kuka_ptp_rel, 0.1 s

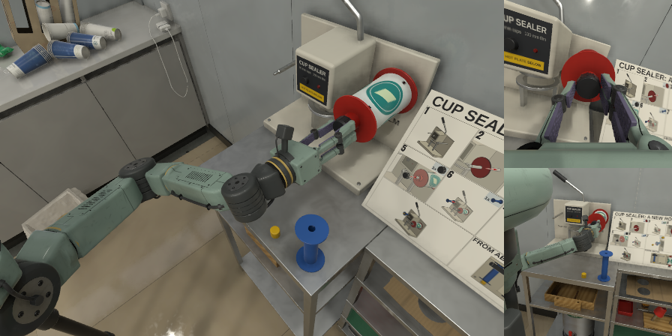R joints -44 68 77 121 7 -75 97, 874 -90 1015, 100 4 1, 3 -96 27, 42. Torso joints 596. Base. Camera 509 -387 1446, 30 59 -75, 81 -58 -13

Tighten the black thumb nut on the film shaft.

PTP_REL {A1 -0.01, A2 0.03, A3 -0.01, A4 0.01, A5 -0.09, A6 -0.01, A7 0.07}
GRIP(55.9)
